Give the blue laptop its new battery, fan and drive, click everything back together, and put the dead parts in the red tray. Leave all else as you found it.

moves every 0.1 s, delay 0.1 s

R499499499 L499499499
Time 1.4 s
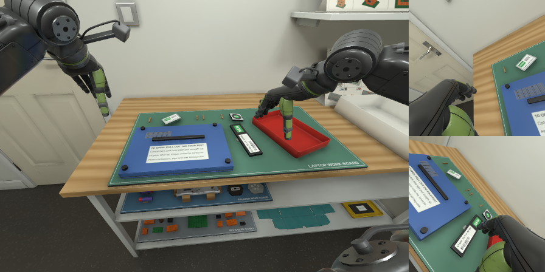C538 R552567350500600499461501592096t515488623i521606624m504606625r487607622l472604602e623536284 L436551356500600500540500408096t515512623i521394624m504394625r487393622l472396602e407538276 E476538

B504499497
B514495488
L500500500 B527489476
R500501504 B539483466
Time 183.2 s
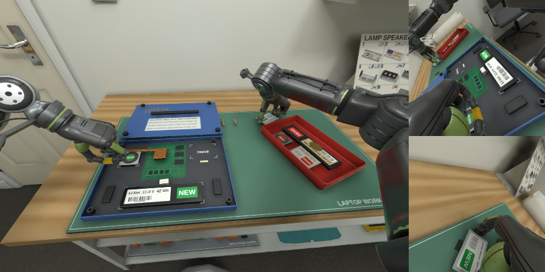C543 R569602385500600499583500555081t515500624i524594626m507598625r490541566l479540559e596551311 L441588321501600501400501492010t516471607i518437608m506455563r490457555l478458550e377564264 E493543

Rt499500500i500501500
R499500499t500499500m500494501
Rm500494501
Lt501492496
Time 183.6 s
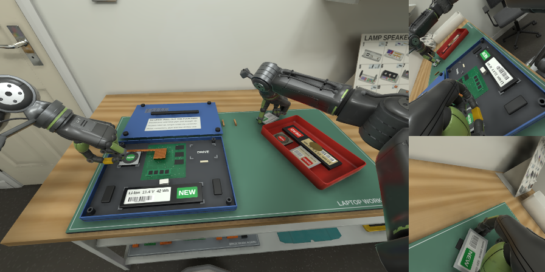C543 R568602385500600499583500555078t515502624i524595625m506596625r490541566l479540559e596551311 L441588321501600501400501492010t516471607i518437608m506455563r490457555l478458550e377564264 E493543

Ri500501500
hold
hold
Rm500495500
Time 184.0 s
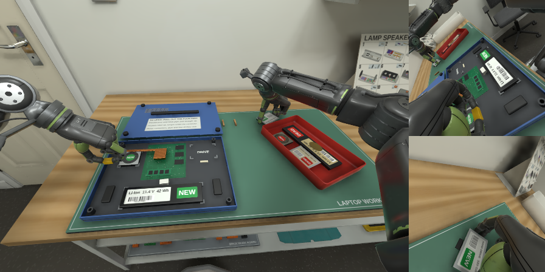C543 R568602385500600499583500555078t515502624i524595626m506595625r490541566l479540559e596551311 L441588321500600501400501492010t517471607i518437608m506455563r490457555l478458550e377564264 E493543

Rt500506500i500498500m500497500r500500499
Rt500512500i500495500m500495500r500500497l500500498
Rt501516500i500493501m500492500
Rm500491500r500500497l501500497
Rt501514500i499491501m500489500r500500497
Rl501500498
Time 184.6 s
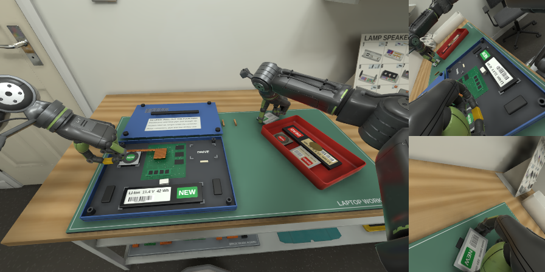C543 R568602385500600499583500555074t515506624i524595626m506595625r490541563l479540557e596551311 L441588321501600501400501492010t517471607i518437608m506455563r490457555l478458550e377564264 E493543

Rr500500497l500500498
Rl500500498
Rr499500497l500500498
hold
Rr500501497l500501498
hold
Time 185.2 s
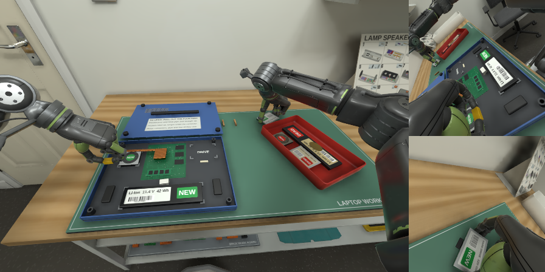C543 R568602385500600499583500555073t515506624i524594626m506595625r490540559l479540553e596551311 L441588321501600501400501492010t517471607i518437608m506455563r490457555l478458550e377564264 E493543

R500499499
R500497499r499501499l500501499
R500489499
R500479498
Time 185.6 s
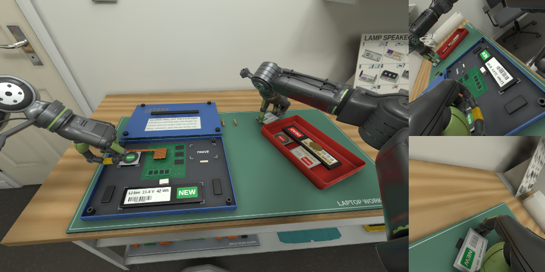C543 R568602385500600498583501555073t515505625i524594626m506594625r490541557l479541552e596550311 L441588321501600501400501492010t517471607i518437608m506455563r490457555l478458550e377564264 E493543

R496469496501496500500
R491467493500489500500e505483495
R484477488500480500500
R477491482500473500500
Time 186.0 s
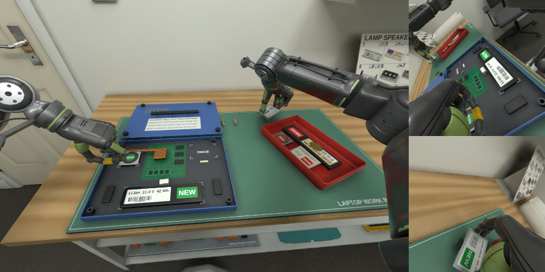C543 R566591384500600499579501562073t515505625i524593626m506593625r490542556l478542551e597545310 L441588321501600501400501492010t517471607i518437608m506455563r490457555l478458550e377564264 E493543

R475498480501470500500
R474499481501469500500
R474499481500469500500
R474499481500469500500t500516499m500492499r500501499e512501491
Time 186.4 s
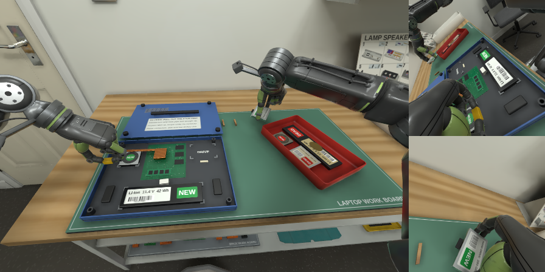C543 R555589376501600500545500589073t515505625i524593626m506593625r490542556l478542551e604545305 L441588321501600501400501492010t517471607i518437608m506455563r490457555l478458550e377564264 E493543

R474499481500469501500e510500492
R474499480500469501500e510501492
R474499480500469501500
R473499481500469500500
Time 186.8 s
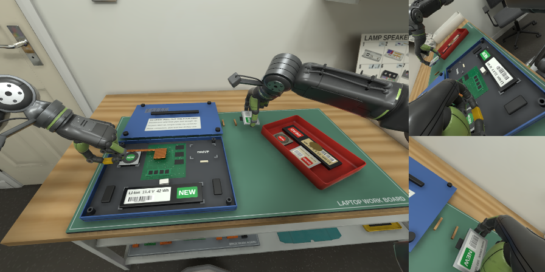C543 R545589369501600500505500600073t515505624i524593626m506593625r490543556l478542551e609546301 L441588321501600501400501492010t517471607i518437608m506455563r490457555l478458550e377564264 E493543

R474499481500469500500
R474499481500469500500
R474499481500469501500
R474498481500469501500
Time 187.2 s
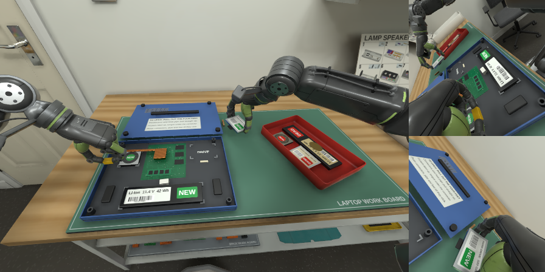C543 R532589360501600500453501588073t515505624i524593626m506593625r490543556l478542551e610548301 L441588321501600501400501492010t517471607i518437608m506455563r490457555l478458550e377564264 E493543

R474499481500469500500e493501506
R474499481500469500500e489501509
R474499481500469500500e488505510
R474498481500469501500e484504512
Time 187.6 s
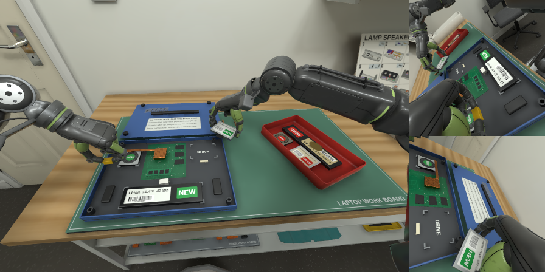C543 R520589352501600500418501557073t515505624i524593626m506593625r490543556l478542551e607549304 L441588321501600501400501492010t517471607i518437608m506455563r490457555l478458550e377564264 E493543

R474499481500469500500
R475500482501470500500
R479508483500474500500
R483513487500479501500
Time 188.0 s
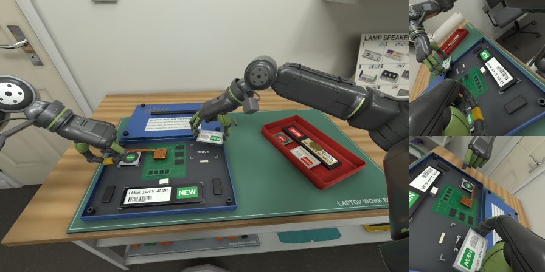C543 R508589344500600500401500514073t515505624i524593626m506593625r490543556l478542551e599551310 L441588321501600501400501492010t517471607i518437608m506455563r490457555l478458550e377564264 E493543

R490515492500487501500
R497513497
R500508499500499500500
R501502499
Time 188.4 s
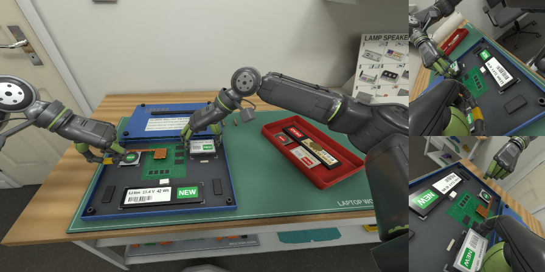C543 R503595341500600500400500493073t515505624i524593626m506593625r490543556l478542551e594556312 L441588321501600501400501492010t517471607i518437608m506455563r490457555l478458550e378564264 E493543

R501499499
hold
Rt499515499i500493500m500492500
R501499499498500501500
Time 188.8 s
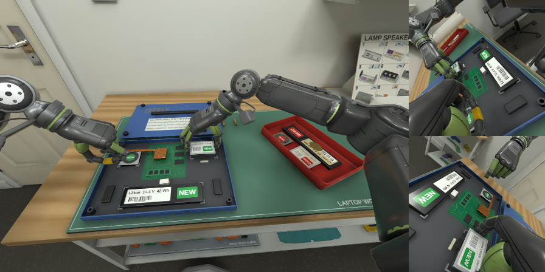C543 R503596341500600499400500492073t515505624i524593626m506593625r490543556l478542551e594557312 L441588321501600501400501492010t517471607i518437608m506455563r490457555l478458550e378564264 E493543

R502498500496501502500
R502498500495501502500
R502499500495500502500
R501499499495500502500
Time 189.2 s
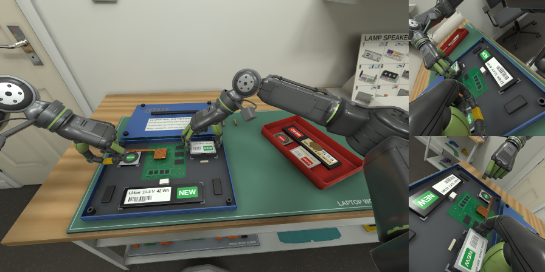C543 R503596341497600493400497493073t514505624i524593625m506594625r490543556l478542551e594558312 L441588321501600501400501492010t517471607i518437608m506455563r490457555l478458550e377564264 E493543

R501499499496500502500t502516500
R501501499498500502500
R501503499
R503502500
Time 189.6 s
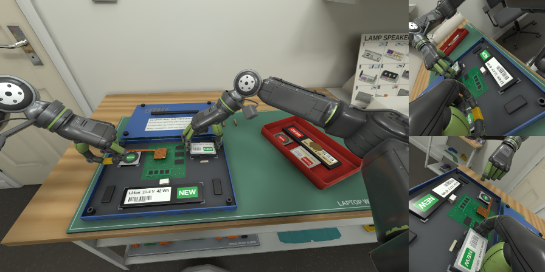C543 R503597340494599489400494494073t515505624i524593625m506594625r490543556l478542551e594559312 L441588321501600501400501492010t517471607i518437608m506455563r490457555l478458550e378564264 E493543

R504501500500500499500
R502500499500500496500
R499501499501500494500
R499500501501500495500
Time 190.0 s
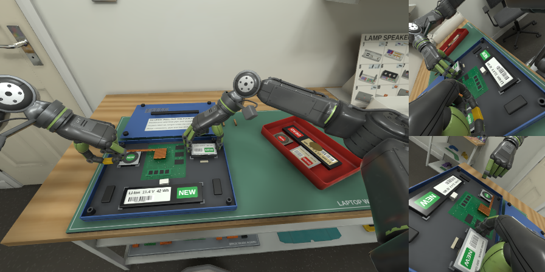C543 R504597340498599489400497494073t515505624i524593625m506594625r490543556l478542551e594559312 L441588321501600501400501492010t517471607i518437608m506455563r490457555l478458550e377564264 E493543

R500500502
R500501500504500500500e502497499
R500502498507500501500e507495497
R501501497507500501500
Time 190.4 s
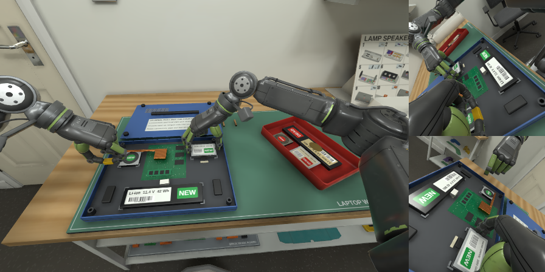C543 R504599341501600493400501493073t516505624i524593625m507594625r490543556l478542551e592558313 L441588321501600501400501492010t517471607i518437608m506455563r490457555l478458550e378564264 E493543

R501501497504500501500
hold
hold
hold
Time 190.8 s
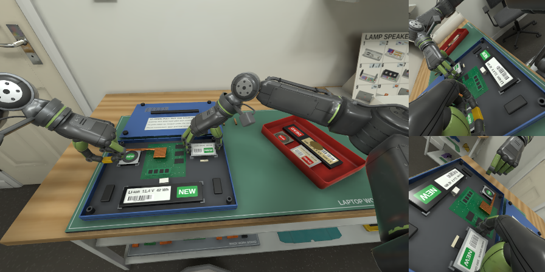C543 R504598341500600498400500494073t516505624i524593625m507594625r490543556l478542551e594556312 L441587321501600501400501492010t517471607i518437608m506455563r490457555l478458550e378564264 E493543

R501500499t500508500i500496501m500496500
Rt501500500i500500501m500499500
Rt500498500i500502500m500502500
Rt500496500i500504500m500504500
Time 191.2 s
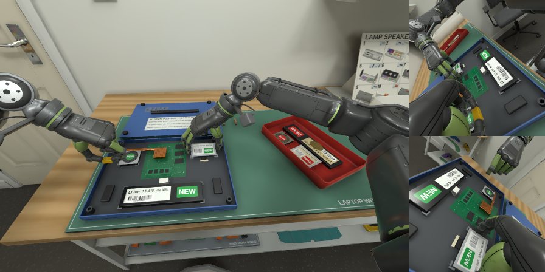C543 R504598341500600498400500493076t516504624i524594626m507594625r490543556l478542551e595556312 L441587321501600501400501492010t517471607i518437608m506455563r490457555l478458550e378564264 E493543

Rt499491500i500506499m500507500r500499502l500499501
Ri500503500m500504500r501497503l500499504
Rt500496500i499500500m499500500r500498506l500499503
Rm500498500r500499504l501499505
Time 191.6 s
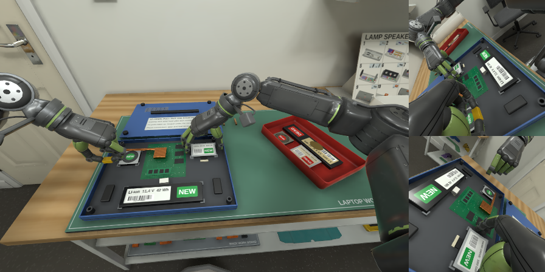C543 R504598341500600498400500493090t515495624i524599625m507600625r490540558l478541553e595556312 L441587321501600501400501492010t517471607i518437608m506455563r490457555l478458550e378564264 E493543

Rt500501500i500499500r500500503l500500503 L505499500
Rr500500502l500500503 L512499501
Rr500500502 L521499503
Rr500500502 L531499505
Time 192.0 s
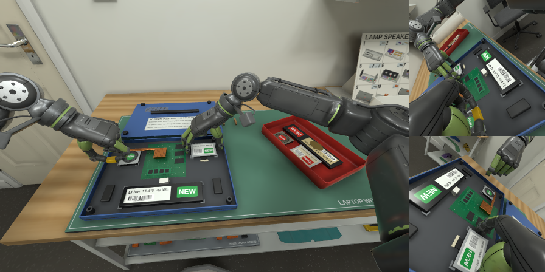C543 R504598341500600498400500493087t515496624i524598625m507598625r490540563l478540557e595556312 L444587321501600501400501492010t517471607i518437608m506455563r490457555l478458550e378564266 E493543

R500495499r500500502l501500501 L541498507e517499527
R500488499r500500502 L547498508e521497531
R500483505500505500500r500500502 L550499509
R499482515499513499500l500499501 L551500509500501500500
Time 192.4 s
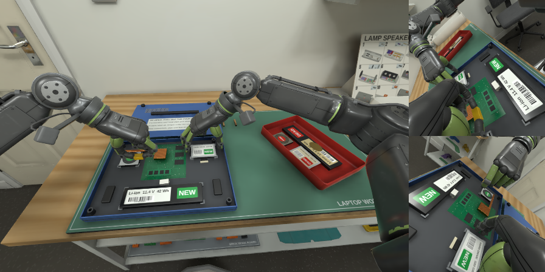C543 R503596341500600498400500494087t515496624i524598625m507598625r490540565l479540559e594555312 L463588325500600501400500492010t517471607i518437608m506455563r490457555l478458550e385565277 E493543

R496484526498521499500 L551499509
R495492533497527500500 L550499508
R495497537497530500500 L550499508
R495498538497531500500 L550500508e535495525
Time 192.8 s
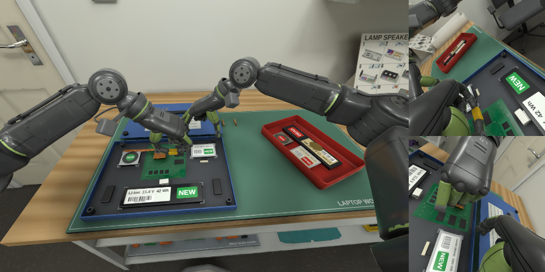C543 R502591353500600494404502528087t515496624i524598625m507598625r490540566l478539559e591551313 L485588329500600500400500493010t517471607i518437608m506455563r490457555l478458550e399565291 E493543

R494498539497531501500 L544506507
R494499539498531501500 L533515506t501491496i502510495
R494499539498531501500 L520520503
R494498538498532502500 L508518500
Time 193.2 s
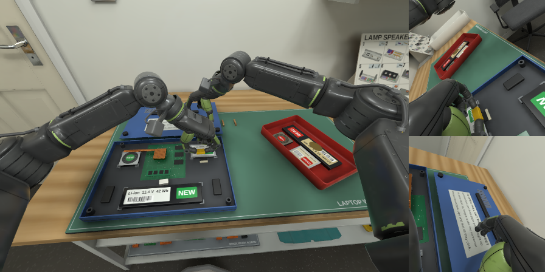C543 R499591370495599490427503569087t515496624i524598625m507598625r490540566l478539559e584548316 L502593332500600500400500493010t518471607i518437608m506455563r490457555l478458550e413565300 E493543

R494499538498532502500 L502511499
R494499538498531502500e468492506 L500504499
R495500536499529502500
R496501531499526502500
